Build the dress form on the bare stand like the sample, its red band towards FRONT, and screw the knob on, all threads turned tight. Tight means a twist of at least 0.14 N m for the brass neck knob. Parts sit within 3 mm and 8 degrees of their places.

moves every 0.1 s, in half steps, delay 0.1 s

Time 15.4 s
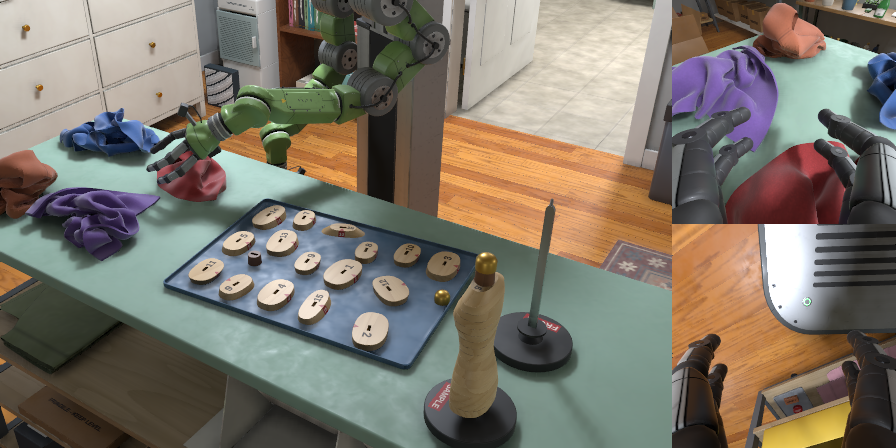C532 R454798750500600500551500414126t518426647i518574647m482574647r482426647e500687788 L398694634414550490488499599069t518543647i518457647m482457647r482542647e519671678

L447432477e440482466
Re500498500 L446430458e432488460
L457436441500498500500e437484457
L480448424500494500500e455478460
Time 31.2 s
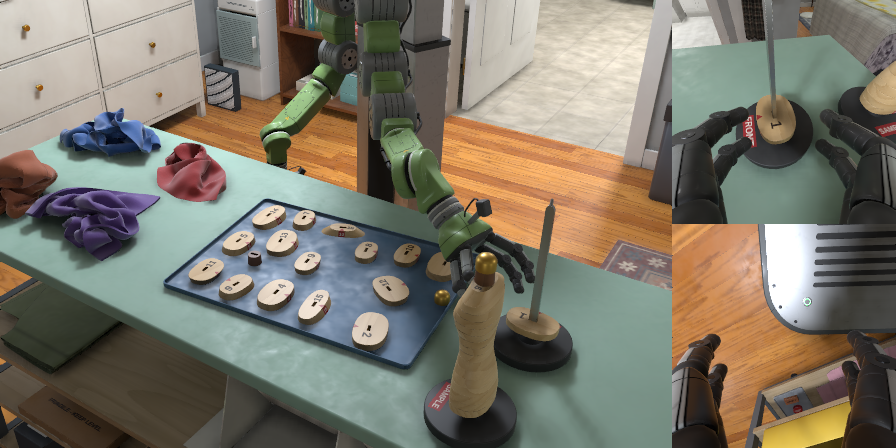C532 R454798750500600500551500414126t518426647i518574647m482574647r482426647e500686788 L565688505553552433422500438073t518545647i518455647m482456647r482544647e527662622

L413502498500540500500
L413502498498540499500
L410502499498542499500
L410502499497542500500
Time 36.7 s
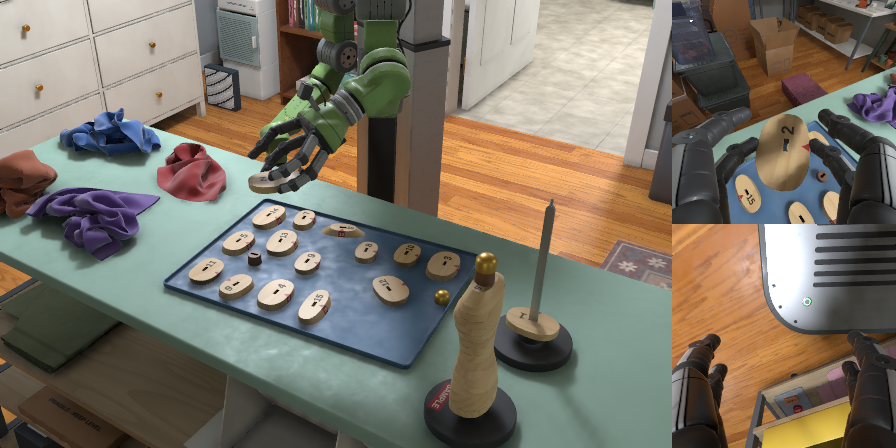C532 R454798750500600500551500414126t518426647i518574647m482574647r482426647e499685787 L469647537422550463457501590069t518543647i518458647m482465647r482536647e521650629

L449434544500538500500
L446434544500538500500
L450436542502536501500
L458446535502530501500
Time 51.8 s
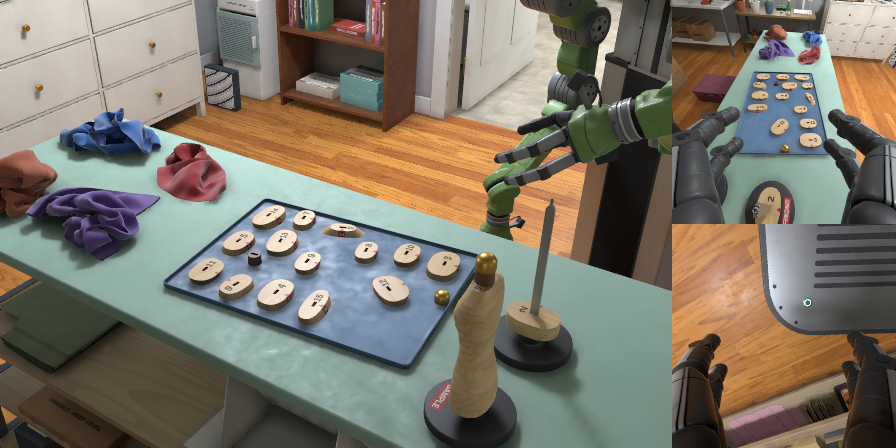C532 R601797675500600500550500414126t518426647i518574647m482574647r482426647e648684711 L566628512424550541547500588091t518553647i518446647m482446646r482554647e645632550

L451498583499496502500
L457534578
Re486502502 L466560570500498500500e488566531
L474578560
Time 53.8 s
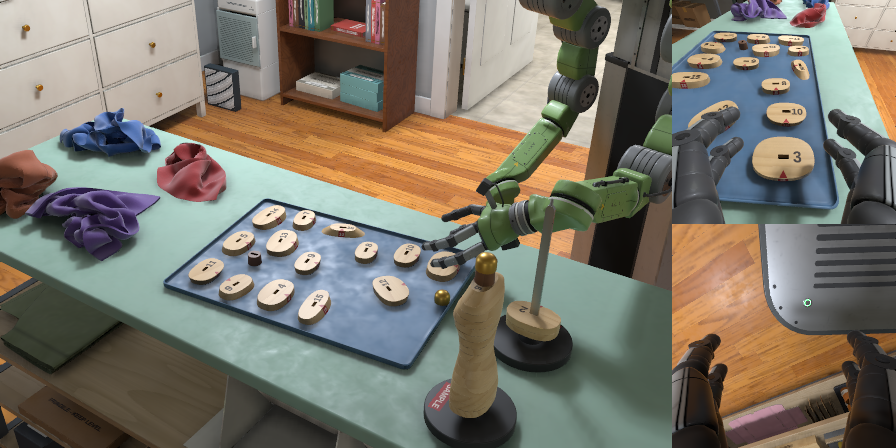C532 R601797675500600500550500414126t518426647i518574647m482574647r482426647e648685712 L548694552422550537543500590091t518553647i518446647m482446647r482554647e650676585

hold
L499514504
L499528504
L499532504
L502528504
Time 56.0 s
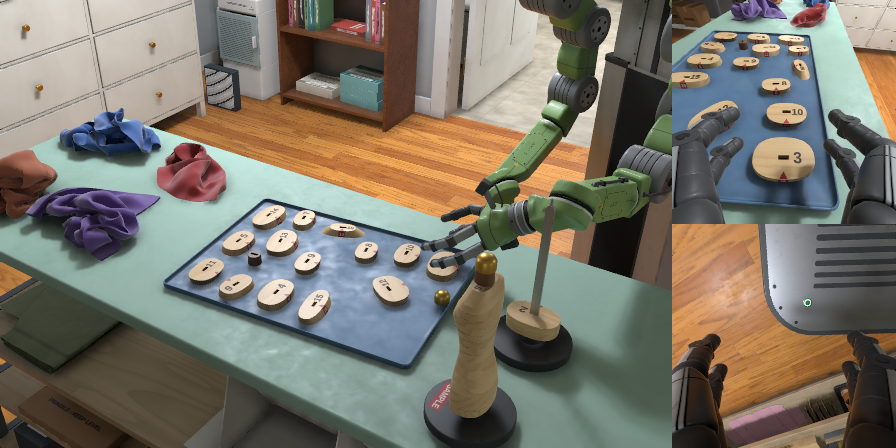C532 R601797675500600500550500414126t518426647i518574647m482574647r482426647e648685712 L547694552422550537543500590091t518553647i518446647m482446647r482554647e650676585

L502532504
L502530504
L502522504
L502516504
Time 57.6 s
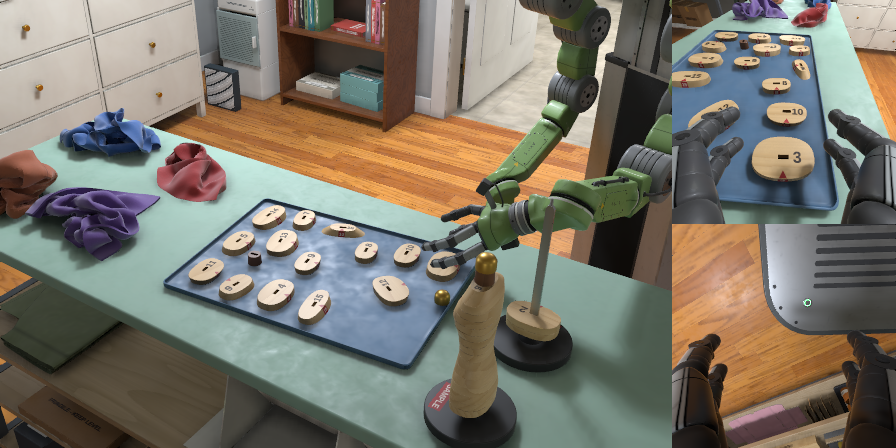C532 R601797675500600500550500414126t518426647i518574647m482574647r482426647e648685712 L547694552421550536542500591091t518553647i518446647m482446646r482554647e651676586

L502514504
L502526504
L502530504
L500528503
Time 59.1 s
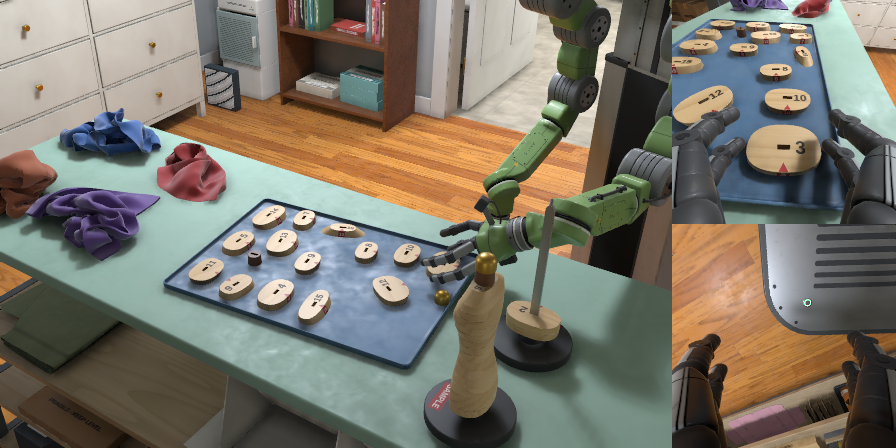C532 R601797675500600500550500414126t518426647i518574647m482574647r482426647e648685712 L547703552421550536542500591091t518553647i518446647m482451647r482549647e651679586

Lm500511500r500489500
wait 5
L500480503
L504458498
L517442475500492500500
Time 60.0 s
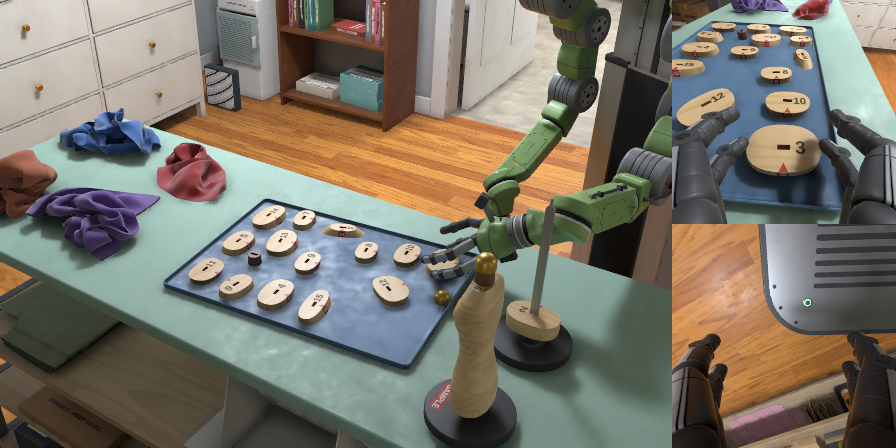C532 R601797675500600500550500414126t518426647i518574647m482574647r482426647e648685712 L547700552421550536542500591091t518554647i518446647m482452647r482548648e651678586

L531436450500484500500
L541440433500480500500
L545450426500478500500
L547458423500476500500
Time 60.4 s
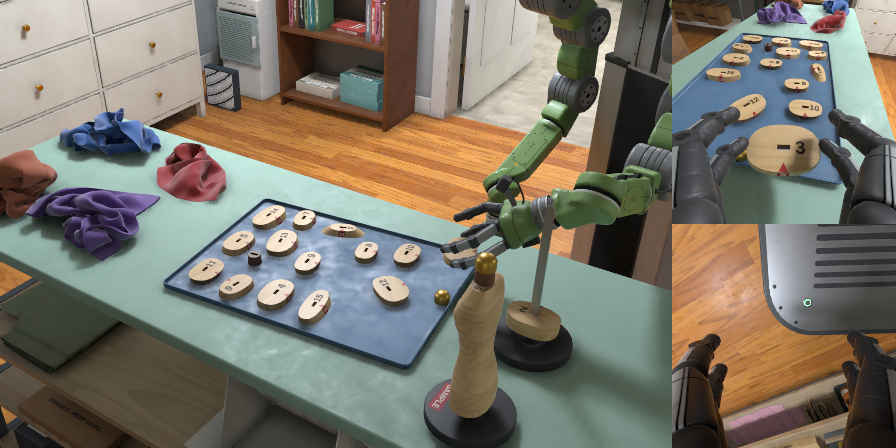C532 R601797675500600500550500414126t518426647i518574647m482574647r482426647e648685712 L554687539417550526530500595091t518554647i518446647m482452647r482548648e653675584

L547462423498474499500
L539474436498478499500
L529484452500484500500
L520492467500488500500
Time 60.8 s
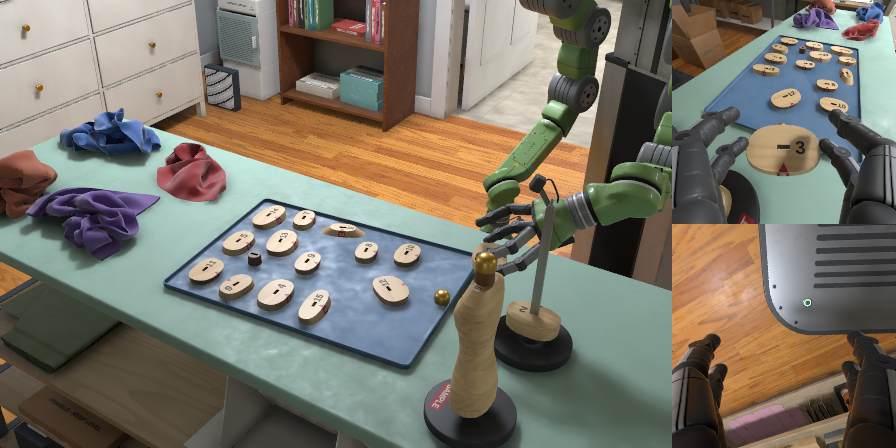C532 R601797675500600500550500414126t518426647i518574647m482574647r482426647e649685712 L563680523414550512514500599091t518554647i518446647m482452647r482548648e655672581

L512496481
L508498493498496499500
hold
hold
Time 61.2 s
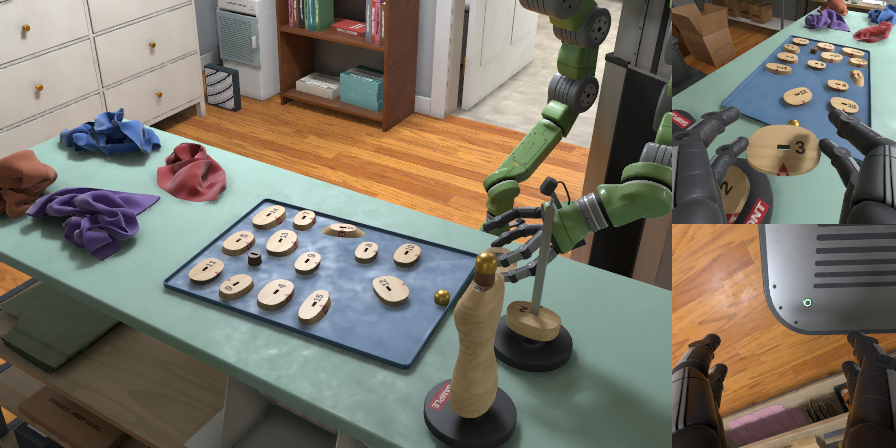C532 R601797675500600500550500414126t518426647i518574647m482574647r482426647e649685712 L565679518414550508509500600091t518554647i518446647m482452647r482548648e656671579

hold
hold
hold
L499502504
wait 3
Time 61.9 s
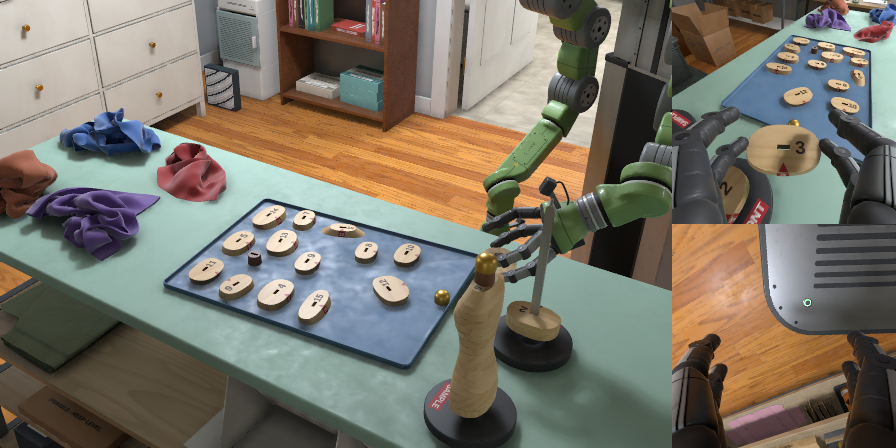C532 R601797675500600500550500414126t518426647i518574647m482574647r482426647e649685712 L565679518414551508509500600091t518554647i518446647m482452647r482548648e656671579

B502498500
B506493500
B512486500
L497502508500500500500 B519478500
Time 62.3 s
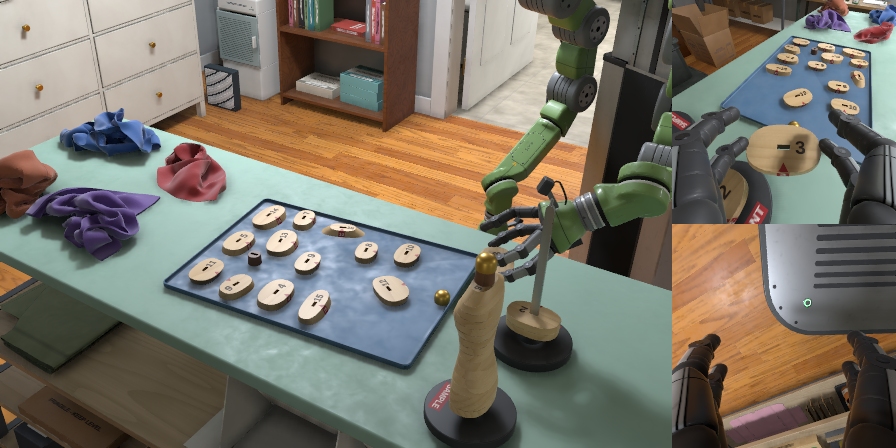C532 R599797676500600500550500414126t518426647i518574647m482574647r482426647e647685712 L563679519414550508509500600091t518554647i518446647m482452647r482548648e654671580

L495502506 B525470500
B530464500
B535459499
B539455499
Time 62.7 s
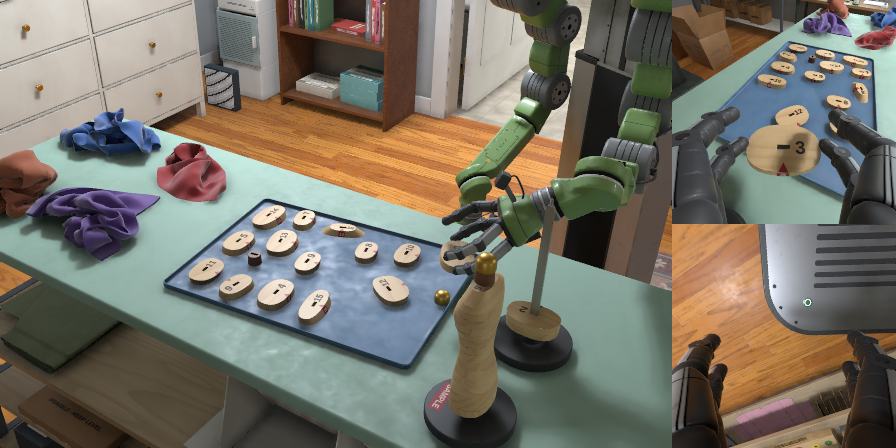C532 R582797682500600500550500414126t518426647i518574647m482574647r482426647e632685717 L545679525414550508509500600091t518554647i518446647m482452647r482548648e639672585

B540452499
B542449500
B544449500
B544450500
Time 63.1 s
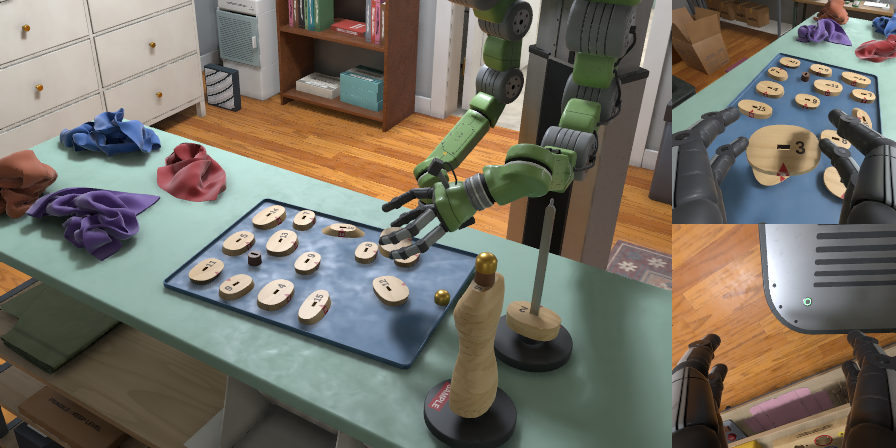C532 R555798692500600500550500414126t518426647i518574647m482574647r482426647e605685727 L519679536414550508509500600091t518554647i518446647m482452647r482548648e612671593

B542452500
B539453500
B536457499
B532461499
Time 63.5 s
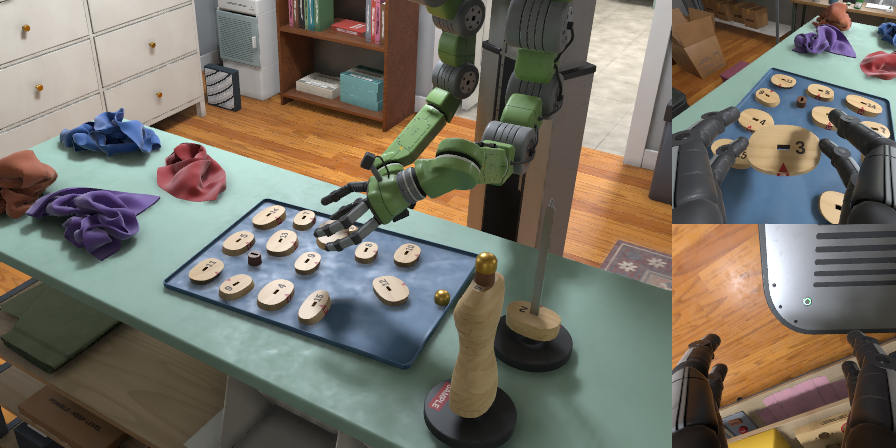C532 R528798701500600500550500414126t518426647i518574647m482574647r482426647e577685737 L492679544414550508509500600091t518554647i518446647m482452647r482548648e585671602

B527468500
B522475500
B516482500
B509489500
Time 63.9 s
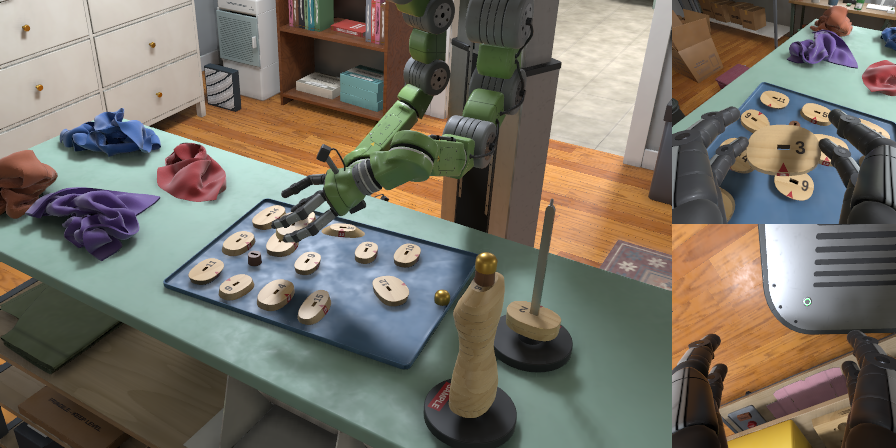C532 R512798707500600500550500413126t518426647i518574647m482574647r482426647e560685743 L475679550414551508509500600091t518554647i518446647m482452647r482548648e567671609

hold
hold
hold
hold
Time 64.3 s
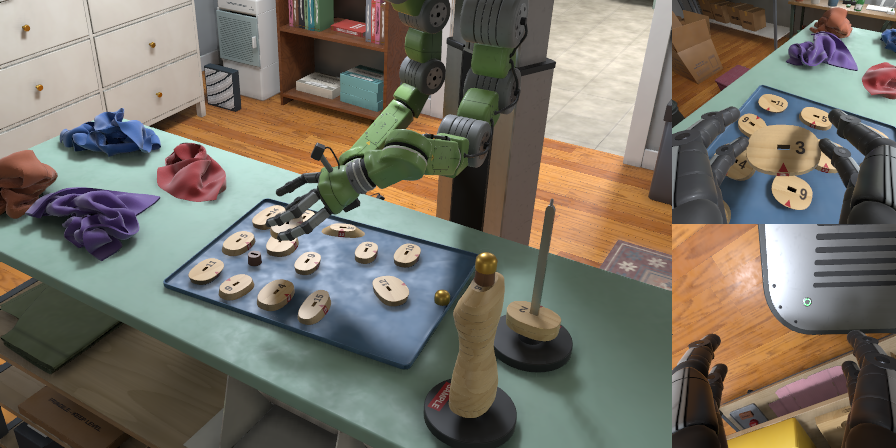C532 R510798708500600500550500413126t518426647i518574647m482574647r482426647e556685744 L474679551414550508509500600091t518554647i518446647m482452647r482548648e564671610

hold
hold
hold
hold
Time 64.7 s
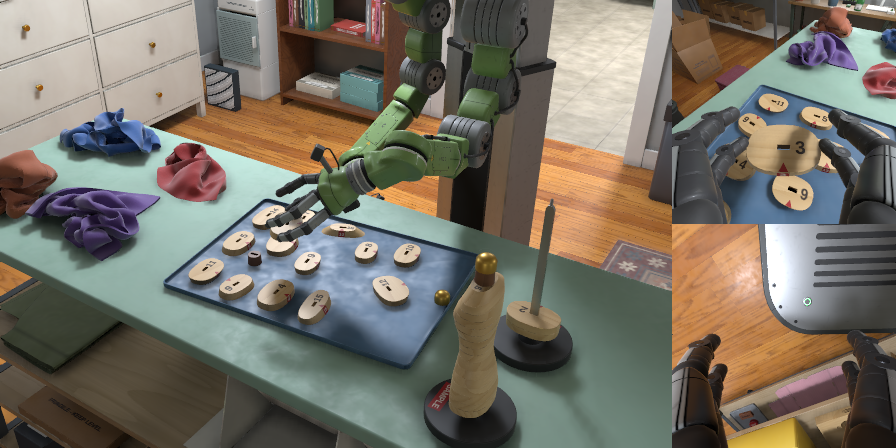C532 R510798708500600500550500413126t518426647i518574647m482574647r482426647e556685744 L474679551414550508509500600091t518554647i518446647m482452647r482548648e564671610

L514484495500496500500
L527470488500492500500
L546452480500488500500
L560440471500484500500
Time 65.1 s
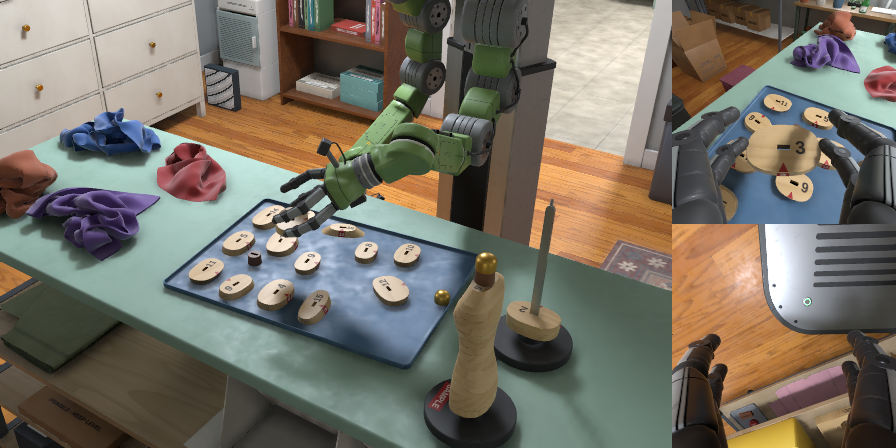C532 R510798708500600500550500413126t518426647i518574647m482574647r482426647e556685744 L478675549414550505505500600091t518554647i518446647m482452647r482548648e564671610

L567436468500482500500
L568436467500480500500
L570436465500480500500
L570440465500480500500
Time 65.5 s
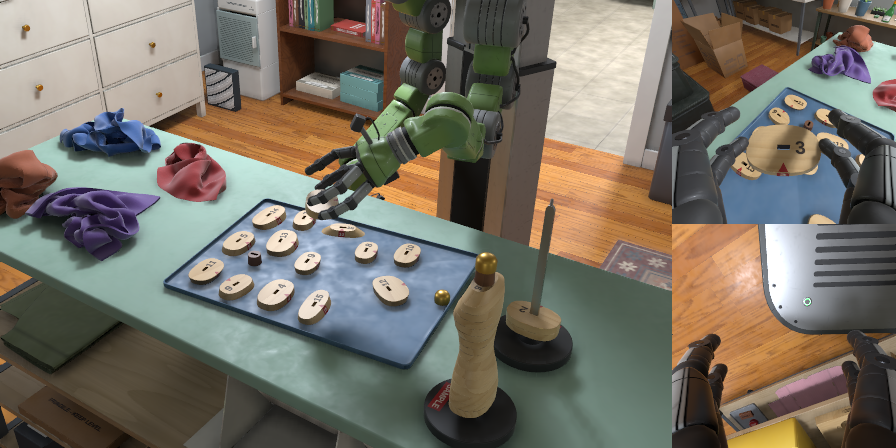C532 R510798708500600500550500413126t518426647i518574647m482574647r482426647e556685744 L492661541414550492490500600091t518554647i518446647m482452647r482548648e569667610

L570442465498480499500
Re500498500 L572444465498478499500e516490482
L574446463500478500500e517492478
L575450462500478500500e519484479
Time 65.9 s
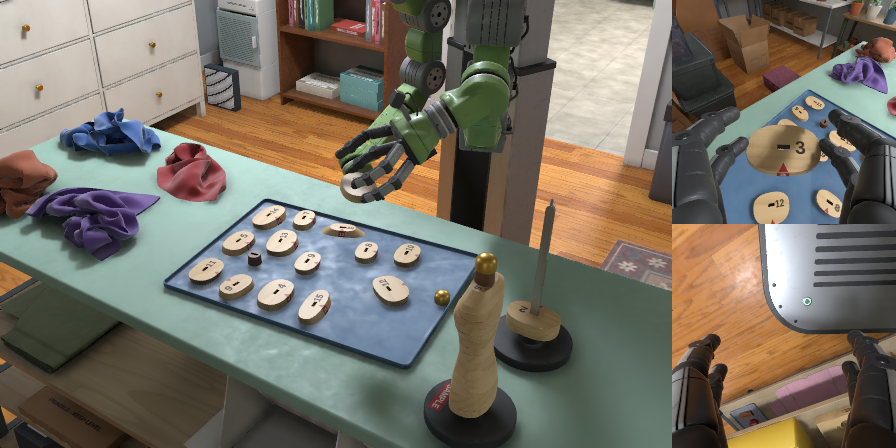C532 R510798708500600500550500413126t518426647i518574647m482574647r482426647e556685744 L508649533416550478475500597091t518554647i518446647m482452647r482548648e573663608

L575450462500478500500e518484476
L575454462500478500500e518486476
L578458461500476500500e521484479
L579462463500476500500
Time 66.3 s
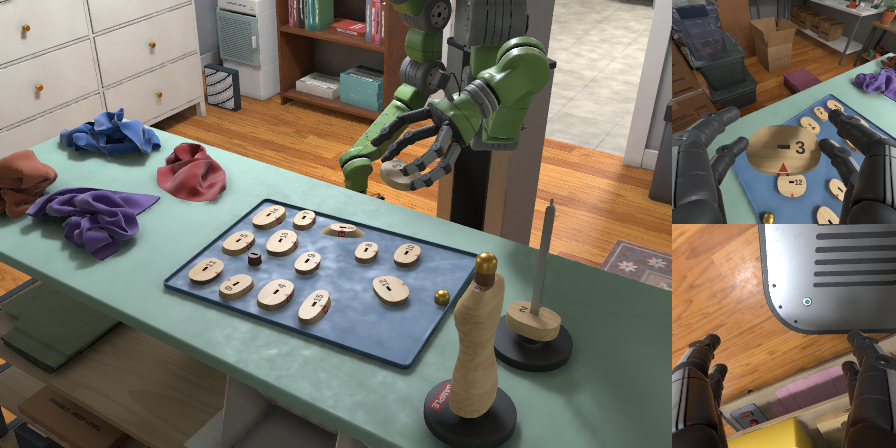C532 R510798708500600500550500413126t518426647i518574647m482574647r482426647e556685744 L525638523421550464459500591091t518554647i518446647m482452647r482548648e577660602

L581466461498476499500
L582466459498476499500
L582472459500474500500
L583478458500474500500
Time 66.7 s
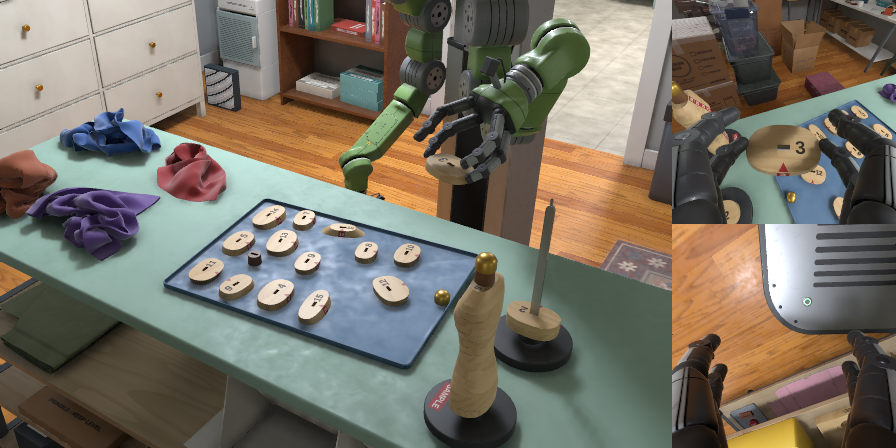C532 R510798708500600500550500413126t518426647i518574647m482574647r482426647e556685744 L544631513429550451443500582091t518554647i518446647m482452647r482548648e582655599

L583482458498474499500
L584486456498474499500
L586494458498474499500
L582500459498474499500
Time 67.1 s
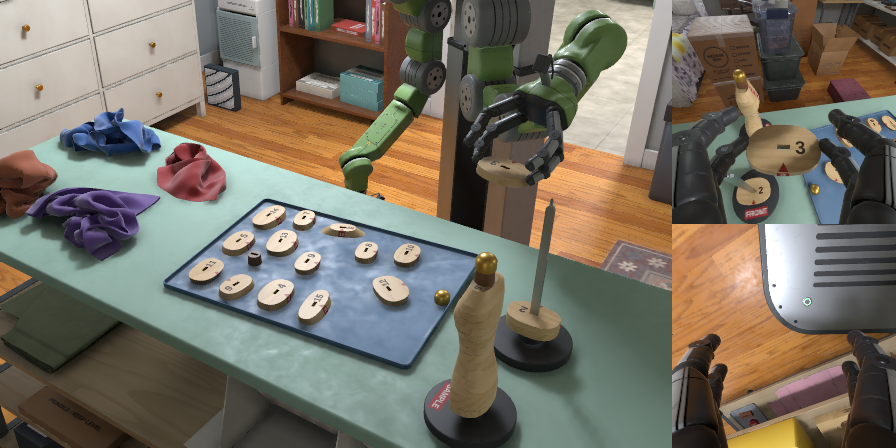C532 R510798708500600500550500413126t518426647i518574647m482574647r482426647e556685744 L563628503439550438429500570091t518553647i518446647m482452647r482548648e588651595

L566510467500478500500
L546516477500484500500
L527518488498490499500
L511516496
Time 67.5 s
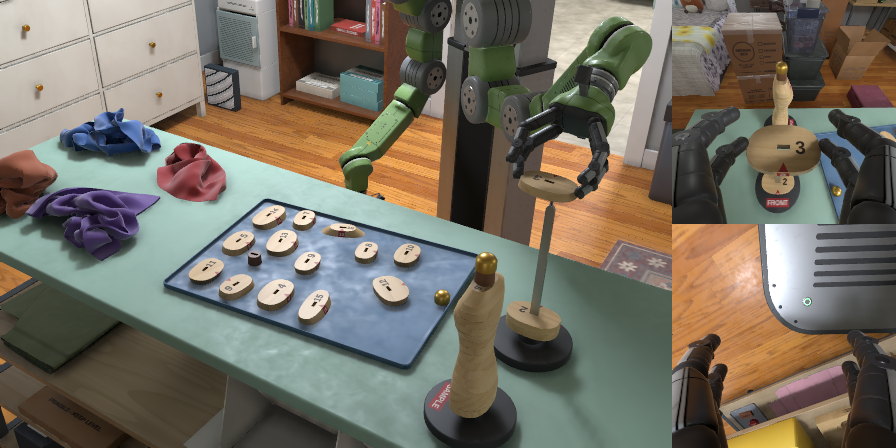C532 R510797708500600500550500413126t518426647i518574647m482574647r482426647e556685744 L576631496448550431420499559091t518553647i518446647m482452647r482548648e592651593

hold
L499502502
hold
hold
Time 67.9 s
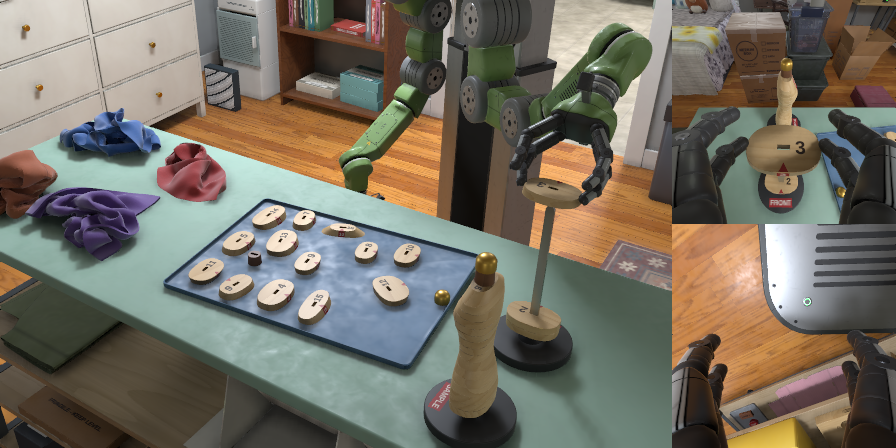C532 R510798708500600500550500413126t518426647i518574647m482574647r482426647e556685744 L577633496449550430419500559091t518553647i518446647m482452647r482548648e592653594

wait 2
L499496502
L499494502
hold
L498496503
hold
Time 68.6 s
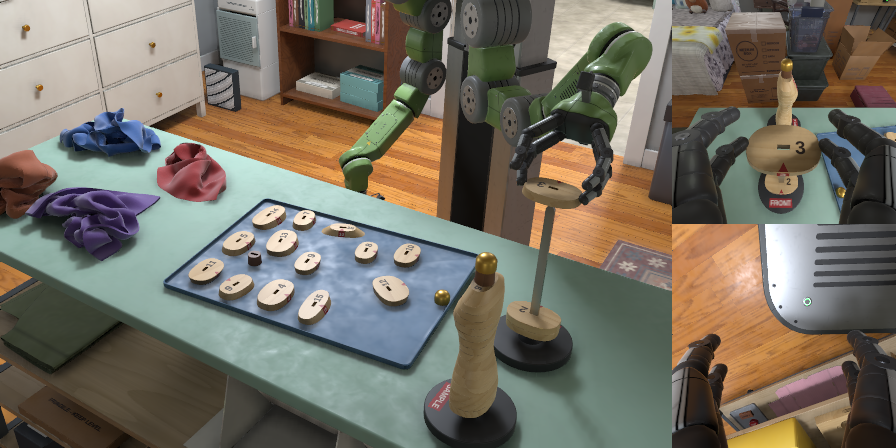C532 R510798708500600500550500413126t518426647i518574647m482574647r482426647e556685744 L577632495449550430419500559091t518553647i518446647m482452647r482548648e592653594

hold
L499500502500498500500
L500502500
L500504500
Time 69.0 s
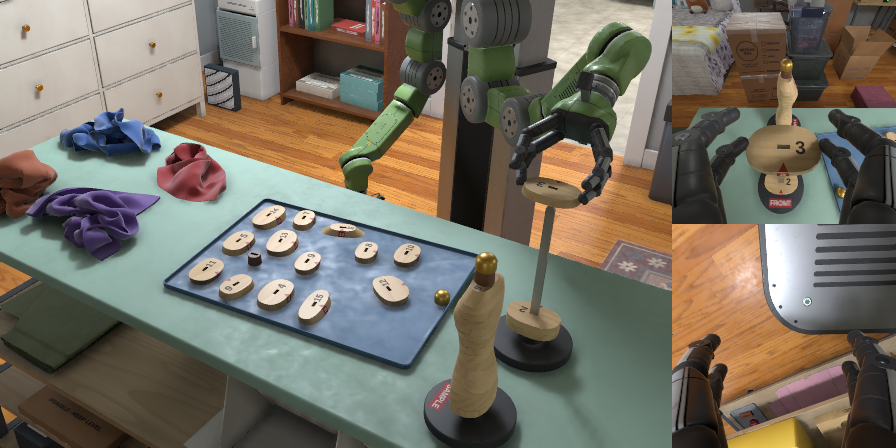C532 R510798708500600500550500413126t518426647i518574647m482574647r482426647e556685744 L577632495450550430419500558091t518553647i518446647m482452647r482548648e592653594

L499504502
L500504503
L499504504
Re500498500 L498502503e500510497
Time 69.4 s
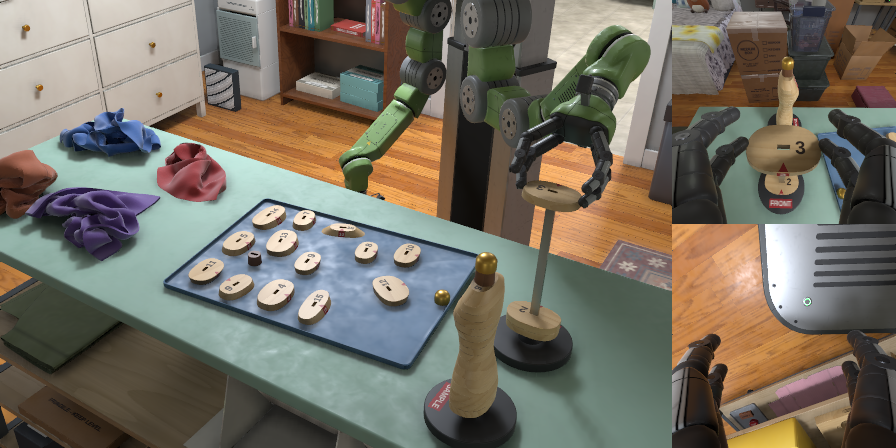C532 R510798708500600500550500413126t518426647i518574647m482574647r482426647e556685744 L577634495450550429418500558091t518553647i518446647m482452647r482548648e592653594

L499500502
hold
hold
hold
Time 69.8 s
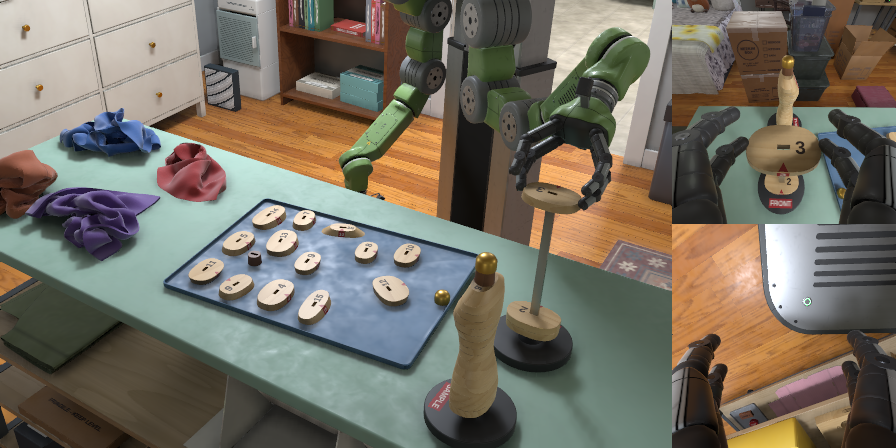C532 R510797708500600500550500413126t518426647i518574647m482574647r482426647e556685744 L577634495450550429418500558091t518553647i518446647m482452647r482548648e592655594

L500502503
L500508503
L499512502
L499514502
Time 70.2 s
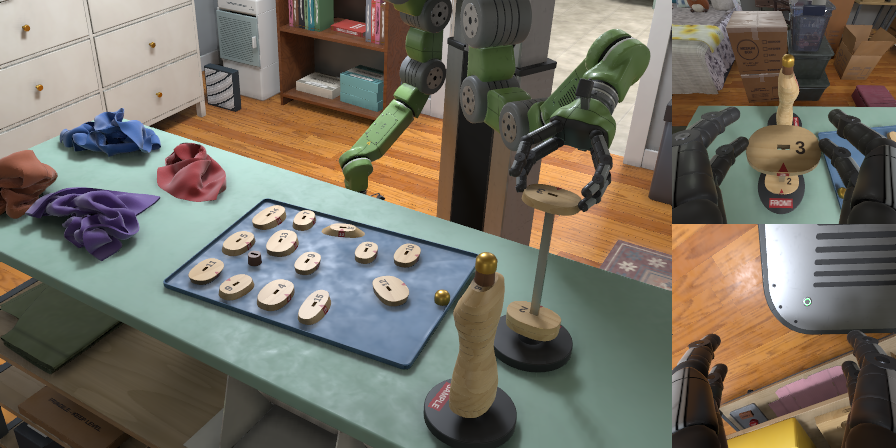C532 R510798708500600500550500413126t518426647i518574647m482574647r482426647e556685744 L577635495450550430418500558091t518553647i518446647m482452647r482548648e592655594

L500514503
L500516503
L499524502
L499534502
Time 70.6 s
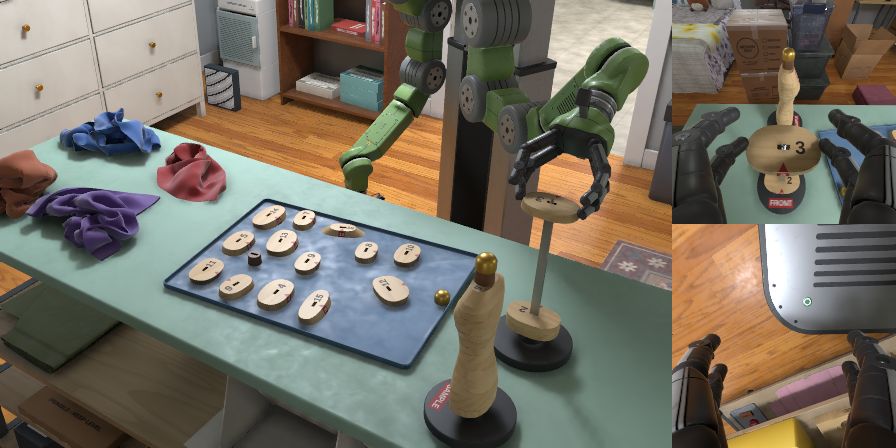C532 R510798708500600500550500413126t518426647i518574647m482574647r482426647e556685744 L577639495450550429418500558091t518553647i518446647m482452647r482548648e592657595

L498548503
L499566504
L500584503
L499598502
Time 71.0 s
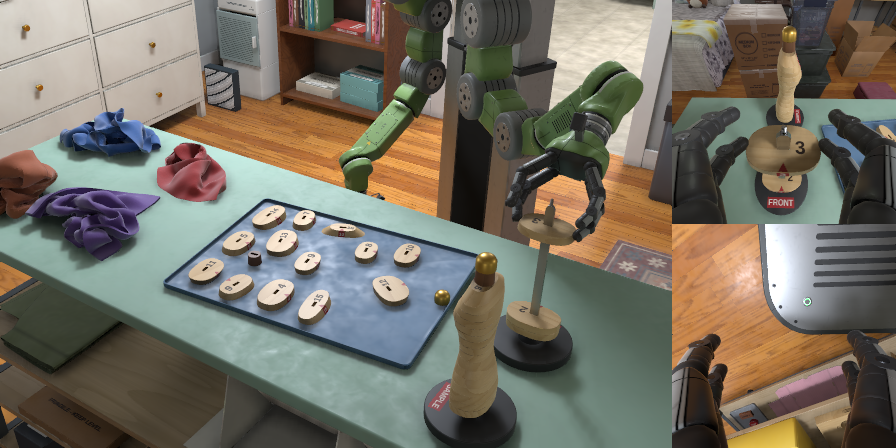C532 R510798708500600500550500413126t518426647i518574647m482574647r482426647e556685744 L577650495450550430418500558091t518553647i518446647m482452647r482548648e591663599

L499600502
L499600502
L500596503
L500588503
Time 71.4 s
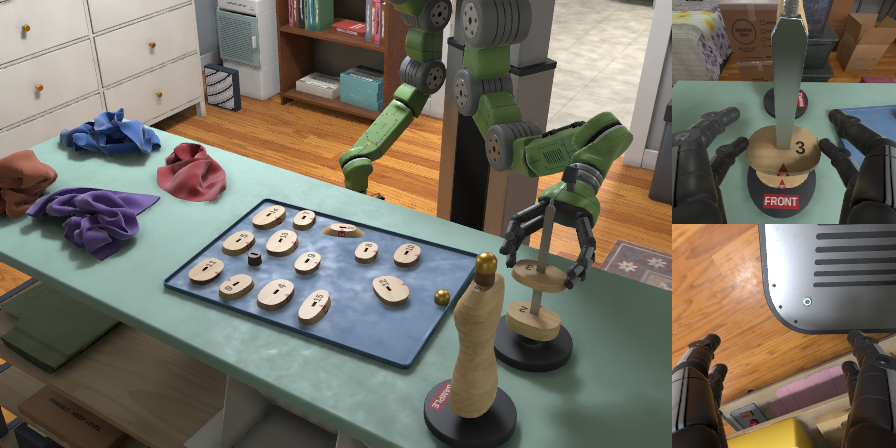C532 R510797708500600500550500413126t518426647i518574647m482574647r482426647e556685744 L577672495450550430419500558091t518553647i518446647m482452647r482548648e589673606

L500560503
L499534502
L499516502
L499506502
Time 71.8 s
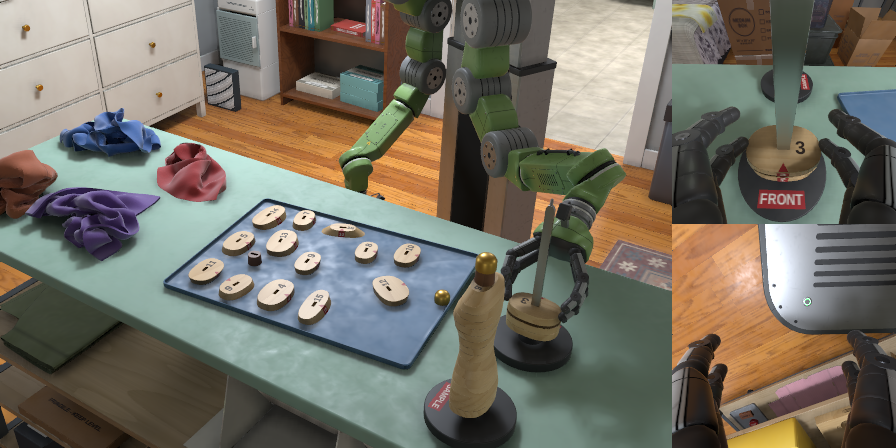C532 R510798708500600500550500413126t518426647i518574647m482574647r482426647e556685744 L577687495450550430419500558091t518553647i518446647m482452647r482548648e588678610

L500502503
L500502503
L499502502
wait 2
Lm500505500r500495500
Lm500500501r500500501
Lt500501500i500499500m500499500r500501500
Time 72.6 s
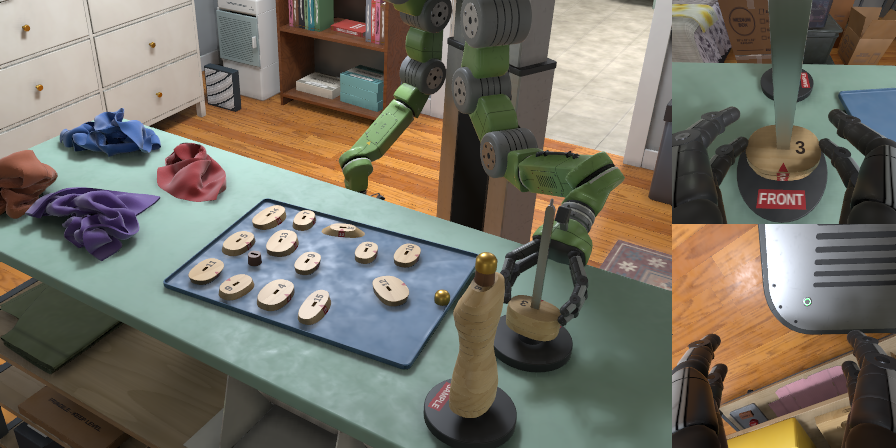C532 R510798708500600500550500413126t518426647i518574647m482574647r482426647e556685744 L577687495450550429418500558091t518554647i518446647m482452647r482548648e587678610

Lt500502500i500498500m500499500r500502500
Lt500503500i500497500m500498500r500502500
Lt500503500i500497500m500498500r500502500
Li500499500
Li500501500m500496500r500503500
Lt500499500i500501500m500496499r500504499
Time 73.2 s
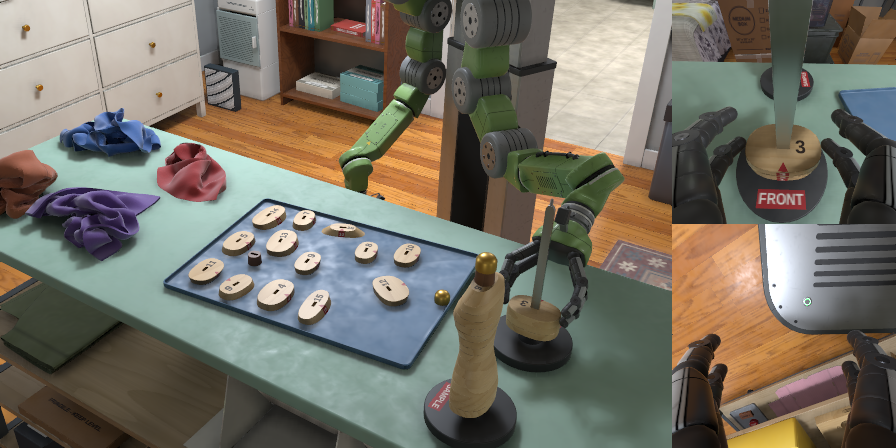C532 R510798708500600500550500413126t518426647i518574647m482574647r482426647e556685744 L577688495450550430418500558098t518557647i518444647m482449648r482551648e587678610

hold
L500498503m500498499
L504496505
L507494513
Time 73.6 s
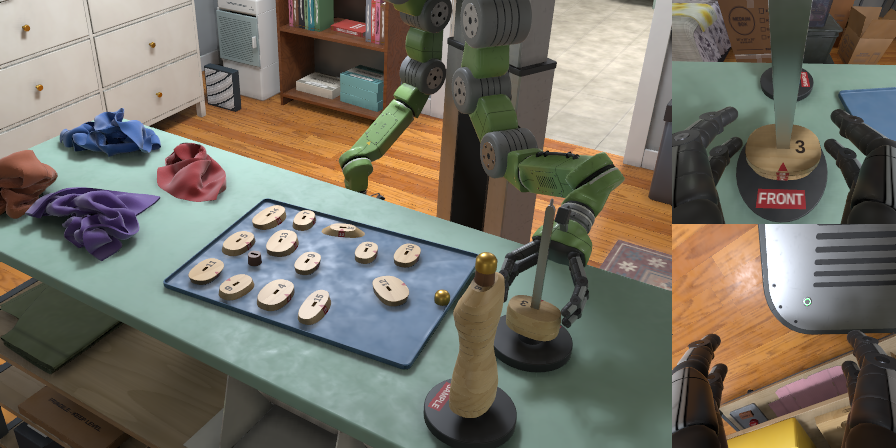C532 R510798708500600500550500413126t518426647i518574647m482574647r482426647e556685744 L577688495450550430418500558096t518556647i518444647m482445647r482555647e587678610

L514490524
L520480543500502500500
L519468567500504500500
L496468578500508500500
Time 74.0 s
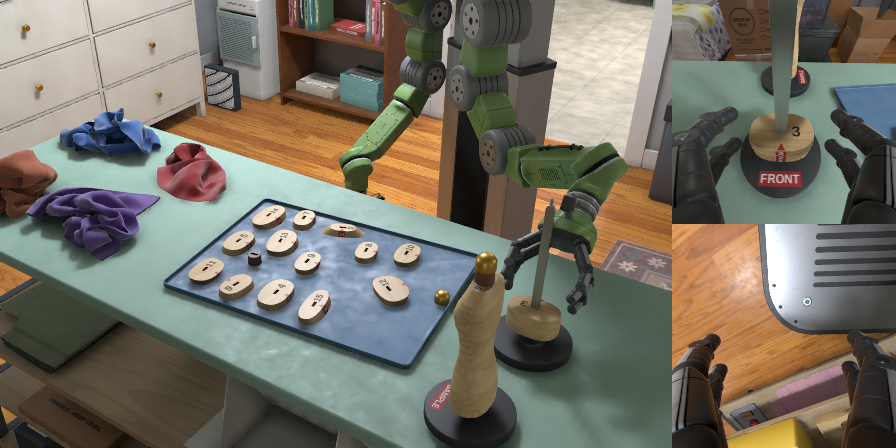C532 R510798708500600500550500413126t518426647i518574647m482574647r482426647e556685744 L581685503450550430419500558096t518556647i518444647m482445647r482555647e588679614

L455474574500516500500
L425482561500522500500
L410486544500528500500
L402486528502534501500
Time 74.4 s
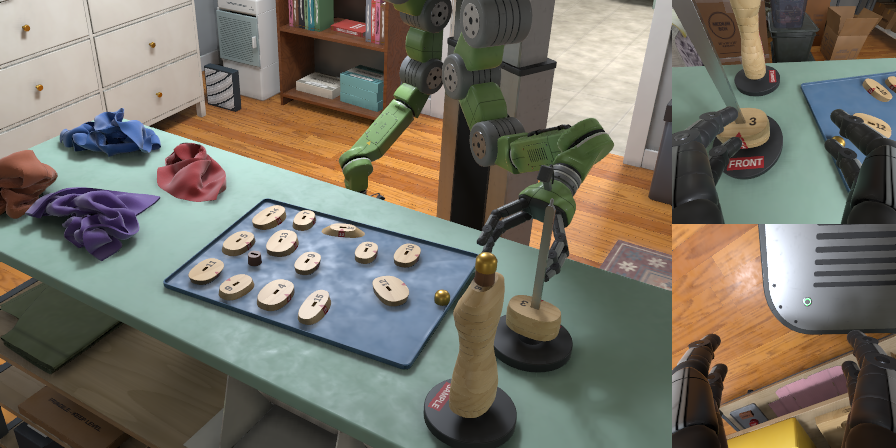C532 R510798708500600500550500413126t518426647i518574647m482574647r482426647e556685744 L570680517442550436426501568096t518556647i518444647m482445647r482555647e584679624

Re500498500 L399488513502538501500e496496469
L398490507502540501500
L399494513502538501500
L400496524499536502500
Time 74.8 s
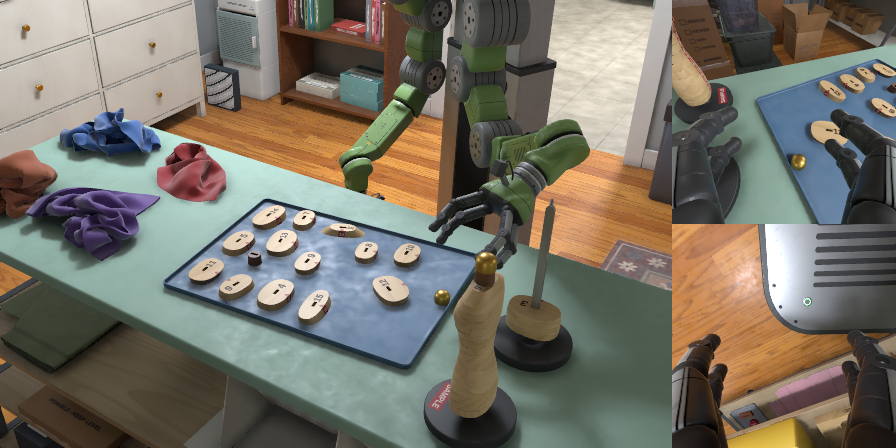C532 R510798708500600500550500413126t518426647i518574647m482574647r482426647e556685744 L548677521427551454447500585096t518556647i518444647m482444646r482555647e583678620

L403498534499536502500
L402502533500536500500
L400506519500536500500
L398512507502536501500
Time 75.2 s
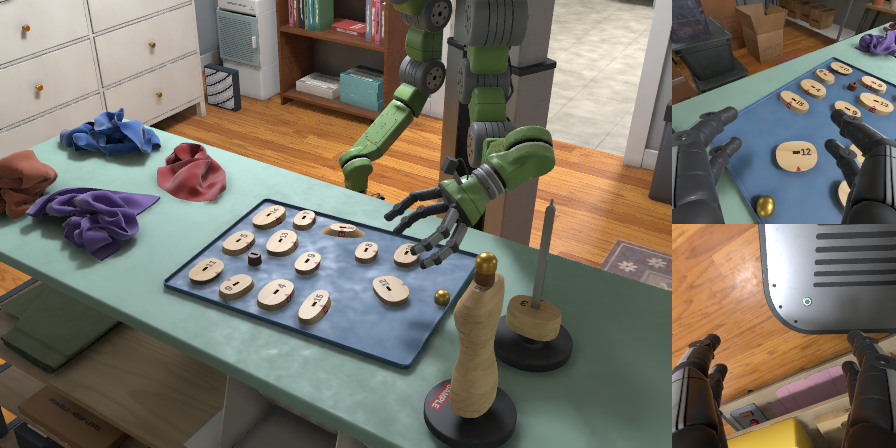C532 R510798708500600500550500413126t518426647i518574647m482574647r482426647e556685744 L526678528417551475471500596096t518556647i518444647m482444647r482555647e579676615

L399514503502536501500
L399516503500536500500
L399518503499534502500
L398520502499532502500
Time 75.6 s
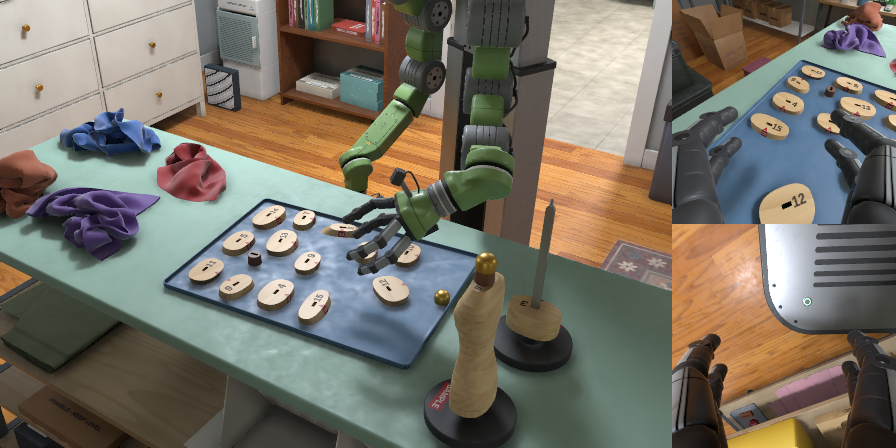C532 R510798708500600500550500413126t518426647i518574647m482574647r482426647e556685744 L504681529414550499498500600096t518556647i518444647m482444646r482555647e573673604

L400522502500532500500
L400524502500532500500
L402526503499530502500
L414526504499526502500
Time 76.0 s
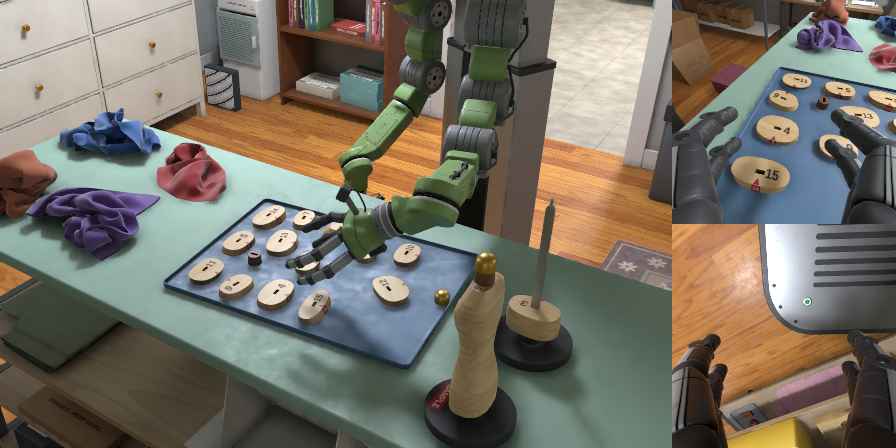C532 R510798708500600500550500413126t518426647i518574647m482574647r482426647e556685744 L482687529416550520523499597096t518556647i518444647m482444646r482555647e563667590

L434526504498518499500
L458524503498510499500
L479520504498506499500
L493512502
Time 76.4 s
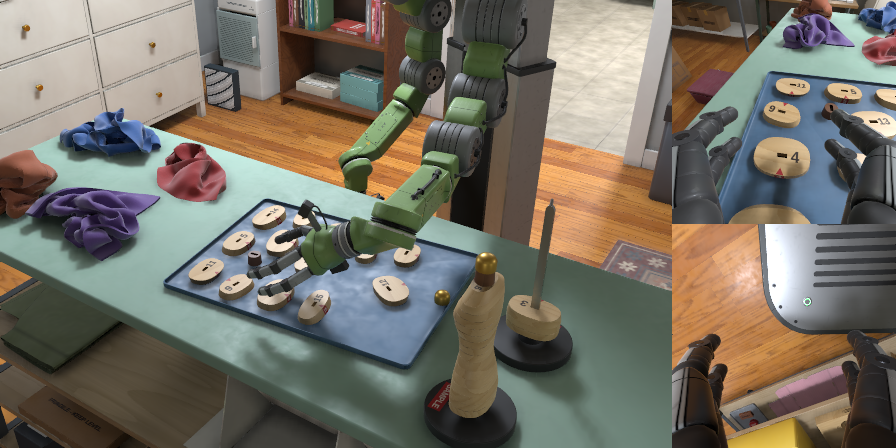C532 R510798708500600500550500413126t518426647i518574647m482574647r482426647e556685744 L469693530419550531536499593096t518556647i518444647m482444646r482555647e553661581

L498504503
hold
hold
hold
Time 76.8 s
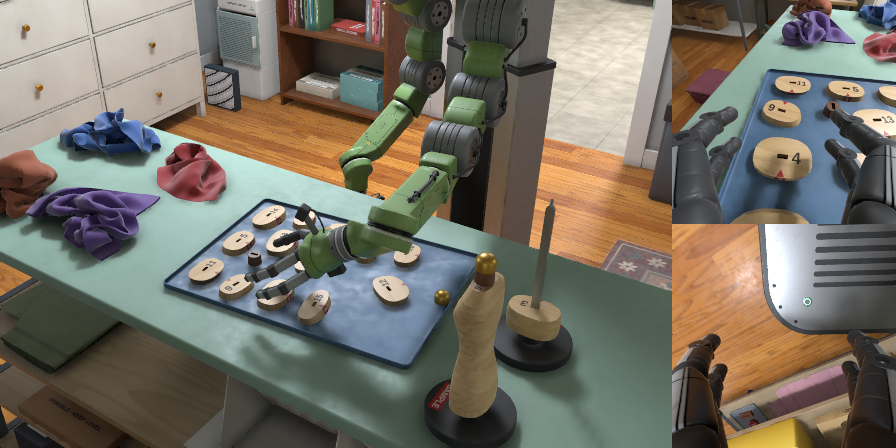C532 R510798708500600500550500413126t518426647i518574647m482574647r482426647e556685744 L469694530420550531536500593096t518556647i518444647m482444646r482555647e552661581

L502512501t500498500i500501500m500502500r500499500
L500524500500500503500t500493500i500508501m500509501r500493501
L500528500t500498500i500502500m500502500r500499500
L502526501t500496500i500506500m500506500r500495500
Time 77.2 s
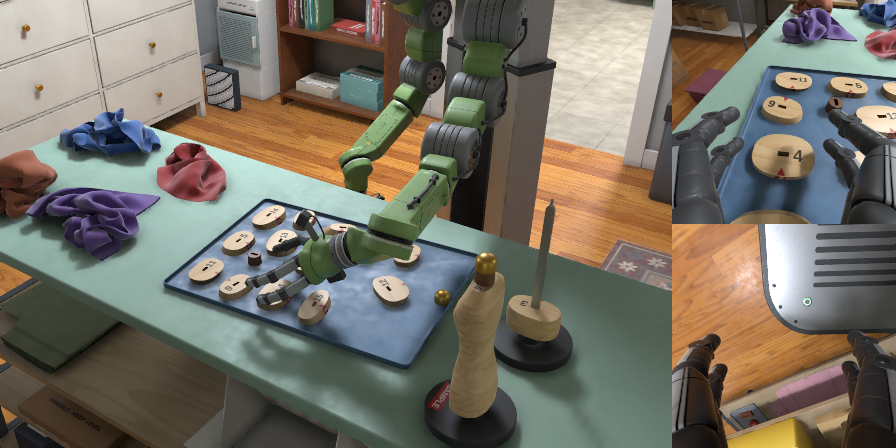C532 R510798708500600500550500413126t518426647i518574647m482574647r482426647e556685744 L469698530419549532536500593088t518552647i518448647m482449647r482552647e552662580

L502520501t500502499i500498499m500497499r500502499
L500512503m500497500
L500508503t500502500
hold
